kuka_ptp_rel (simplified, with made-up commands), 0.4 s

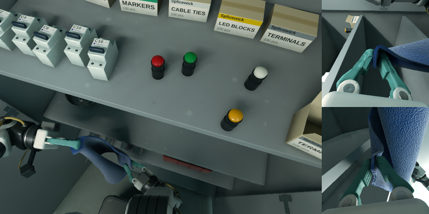R joints -27 39 -14 144 -51 -95 4, 355 40 745, 40 91 -5, -92 40 -1, 2. L joints 20 -2 -11 130 -105 -108 -55, 340 141 981, 14 -99 0, 24 3 -97, 2. Torso joints 427. Camera 279 -105 1504, 39 12 -91, 30 -95 0

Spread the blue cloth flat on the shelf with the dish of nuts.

R: PTP_REL {A1 4.21, A2 -14.58, A3 -12.77, A4 0.36, A5 -23.21, A6 6.19, A7 12.03}
R: GRIP(0.0)
L: PTP_REL {A1 -0.23, A2 0.00, A3 -0.33, A4 0.14, A5 0.26, A6 0.01, A7 -35.06}
L: GRIP(0.0)
